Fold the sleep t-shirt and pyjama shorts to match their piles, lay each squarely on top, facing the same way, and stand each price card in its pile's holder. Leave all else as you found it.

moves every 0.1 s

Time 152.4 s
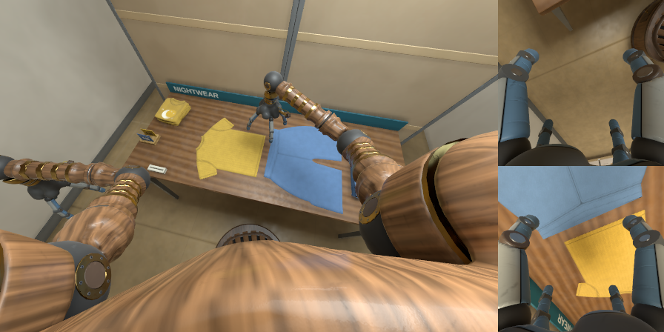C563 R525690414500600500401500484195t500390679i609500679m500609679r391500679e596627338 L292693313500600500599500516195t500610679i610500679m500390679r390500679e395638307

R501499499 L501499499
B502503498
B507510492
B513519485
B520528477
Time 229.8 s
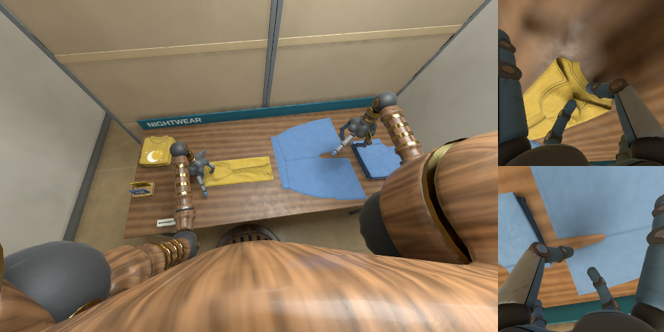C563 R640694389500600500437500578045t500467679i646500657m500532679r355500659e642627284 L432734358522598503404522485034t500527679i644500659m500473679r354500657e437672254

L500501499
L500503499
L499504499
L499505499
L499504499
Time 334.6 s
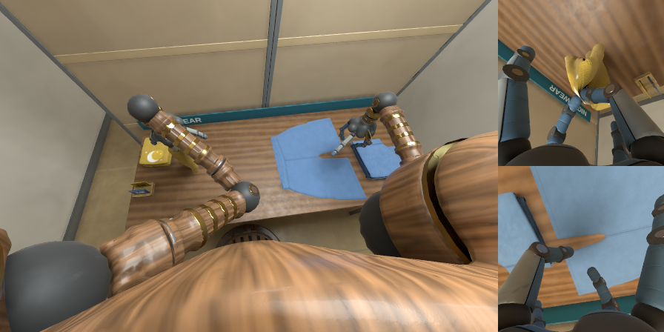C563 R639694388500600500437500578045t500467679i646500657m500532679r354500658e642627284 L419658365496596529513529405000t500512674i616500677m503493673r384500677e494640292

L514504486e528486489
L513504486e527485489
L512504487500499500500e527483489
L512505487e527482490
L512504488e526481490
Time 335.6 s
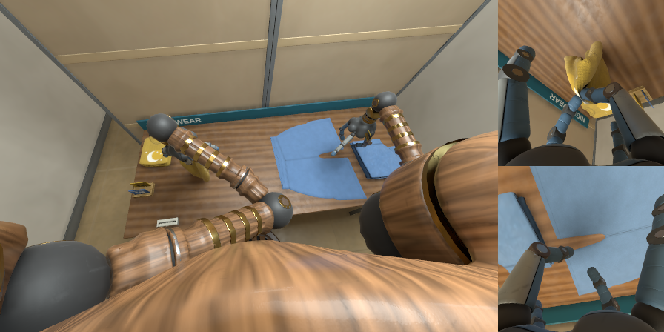C563 R639694389500600500437500578045t500467679i646500657m500532679r354500658e641627284 L432664353496595529514530405000t500512674i616500677m503493673r384500677e517627278

L508504490e507501485
L507504490500500500500e507500485
L507504490
L507503490
L506504490
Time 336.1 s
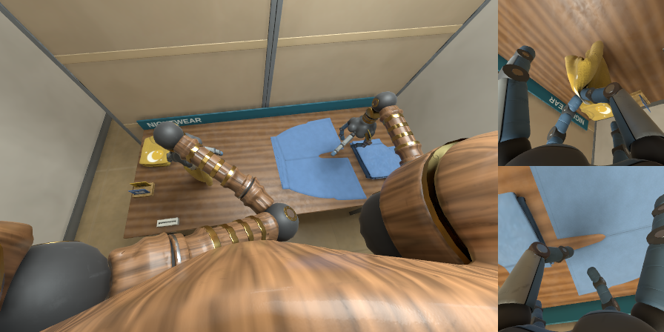C563 R639694389500600500437500578045t500467679i646500657m500532679r354500658e641627284 L437666348496595530514530406000t500512674i616500677m503493673r384500677e520628270

L506504491
L505503491
L505503492
L505503492501500500500
L505503492
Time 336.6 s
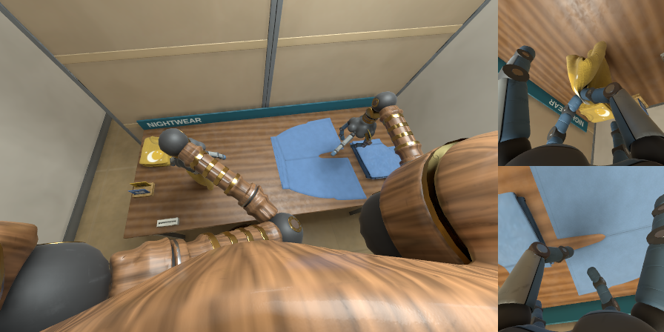C563 R639694389500600500437500578045t500467679i646500657m500532679r354500658e641627284 L440668344496595530513531406000t500512674i616500677m503493673r384500677e522628262

L504503492
L504503493
L504502493
L504502493
L503502493
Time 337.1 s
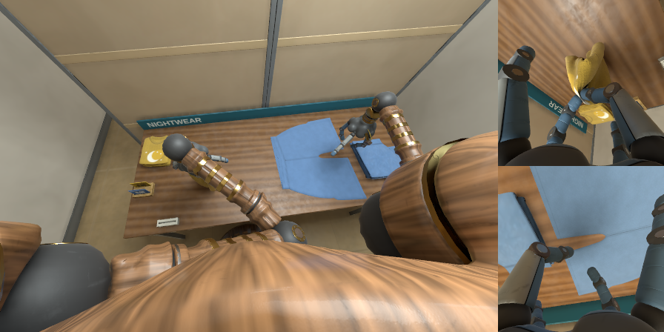C563 R639694389500600500437500578045t500467679i646500657m500532679r354500658e641627284 L443670341496595530513531406000t500512674i616500677m503493673r384500677e524628256

L503502493500499500500
L503502493
L503502494
L502502496
hold
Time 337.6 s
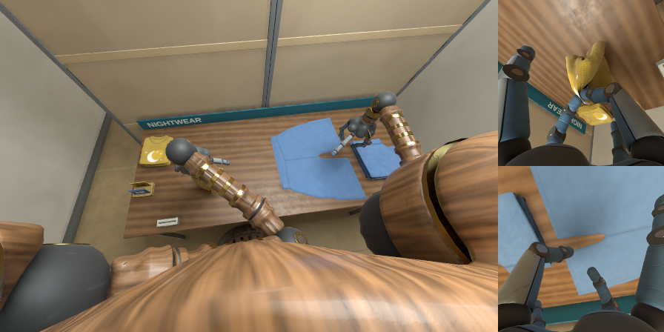C563 R639694389500600500437500578045t500467679i646500657m500532679r354500658e641627284 L445671338495595530514531406000t500512674i616500677m503493673r384500677e525627252

hold
hold
hold
hold
hold
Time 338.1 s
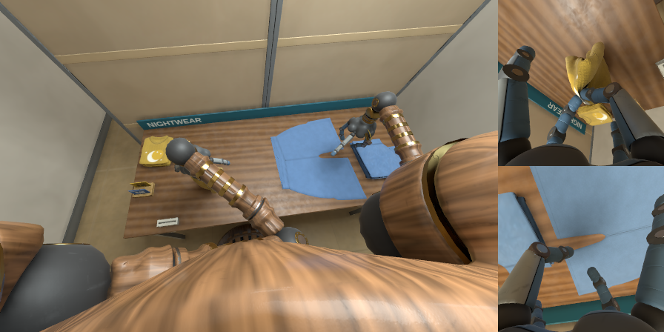C563 R639694389500600500437500578045t500467679i646500657m500532679r354500658e641627284 L445671338495595530514531406000t500512674i616500677m503493673r384500677e525627252

L498500499
hold
hold
hold
hold
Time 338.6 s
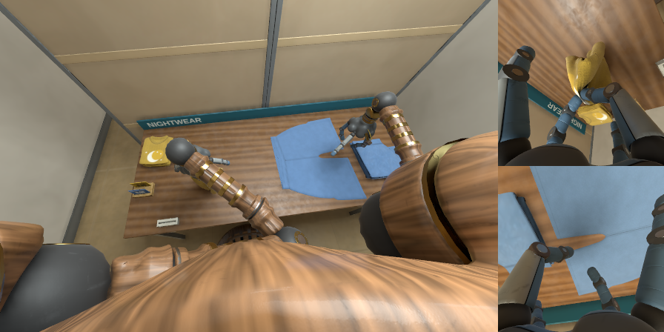C563 R639694389500600500437500578045t500467679i646500657m500532679r354500658e641627284 L444672338495595530514531406000t500512674i616500677m503493673r384500677e525627252

hold
hold
hold
hold
hold
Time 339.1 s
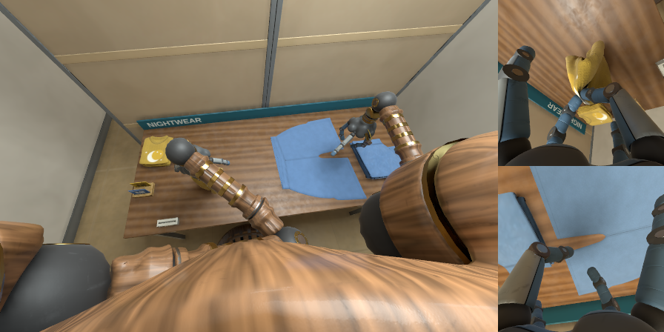C563 R639694389500600500437500578045t500467679i646500657m500532679r354500658e641627284 L444672338495595530514531406000t500512674i616500677m503493673r384500677e525627252

hold
hold
hold
hold
hold
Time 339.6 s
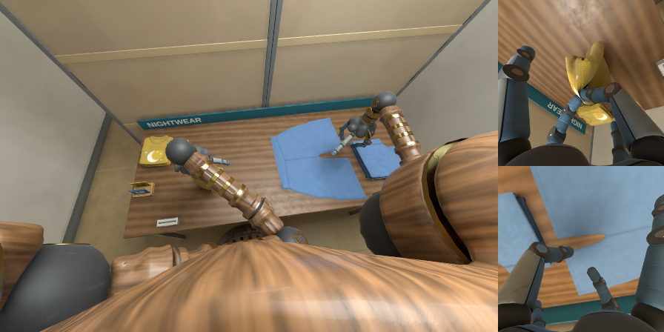C563 R639694389500600500437500578045t500467679i646500657m500532679r354500658e641627284 L444672338495595530514531406000t500512674i616500677m503493673r384500677e525627252

hold
L499502498
L499505499499500499500
L499506499
L499506500499500500500
L499506500499500500500
